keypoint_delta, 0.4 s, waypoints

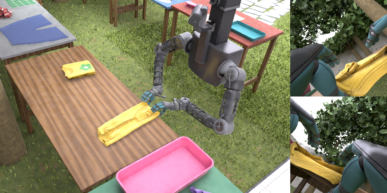R 89 1329 1537, -45 38 -81, -18 -93 -33, 80, tips 15 -1 124, 21 94 125, 4 94 125, -12 95 122. L 156 1314 1433, -74 58 -34, 52 82 24, 79, tips 15 1 124, 21 -94 125, 4 -94 125, -12 -95 122. Base. Camera 1335, 4 63 77, 100 -6 0

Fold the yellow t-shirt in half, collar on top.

R502494503495477491505525508t500514500i500487500m500486500r500486500 L504499502482475493512517506t500486500i500515500m500514500r500514500 B501500500
